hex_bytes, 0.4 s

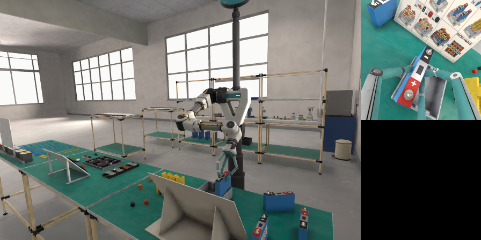R 209 482 1035, -39 76 -52, -82 -3 57, 17, tips 0 -26 199, 4 7 196, -8 7 196. Base. Camera 622, -1 14 99, 100 4 0

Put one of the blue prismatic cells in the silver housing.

7CB8038707FC8267FFE66800800800810800802800800800800800800
